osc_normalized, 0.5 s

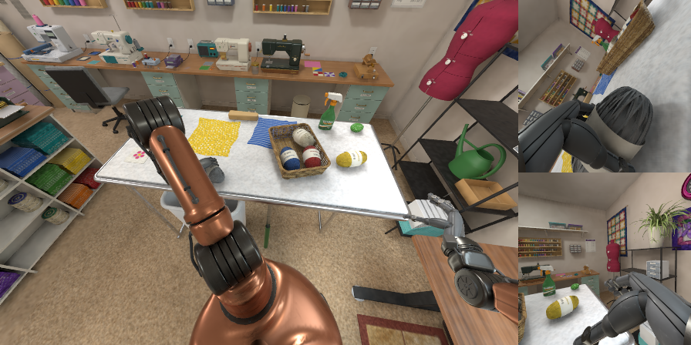R 549 -32 221, 24 84 -49, 95 -8 32, 81, tips 13 -10 103, 18 89 104, 3 90 105, -11 90 102. L 156 616 40, 27 18 -95, -92 -24 -31, 77, tips 12 10 103, 17 -79 106, 3 -79 105, -11 -79 102. Camera 25 61 683, 37 50 -78, 80 -60 0

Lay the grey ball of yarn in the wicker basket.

[0.000, 0.000, 0.000, 0.000, 0.000, 0.000, -1.00, 0.000, 0.000, 0.000, 0.000, 0.000, 0.000, 0.000, 0.000, 0.000, 0.000, 0.000, 0.000, 0.291, -0.038, 0.384, 0.009, 0.049, -0.064, -0.39, -0.004, -0.027, 0.009, 0.000, 0.019, -0.004, 0.000, 0.040, 0.000, 0.006, 0.014, 0.000]
